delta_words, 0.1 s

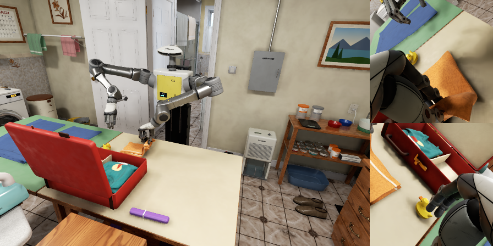R -465 553 1192, 0 100 -7, 2 -7 -100, 58, tips 13 14 134, 26 88 136, 7 88 135, -11 44 72. L -215 596 1056, -4 100 -6, 96 2 -28, 6, tips 16 -34 135, 26 -55 136, 7 -57 136, -11 -46 60. Base. Camera 1497, 2 40 92, 100 -4 0

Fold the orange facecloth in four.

R open 1t500500500i500500500m500500500r500500500 L left 18 up 2 away 6 tipnear 1 tipright 3 close 6t502480494i498508497m500508496r500500500 B500500500
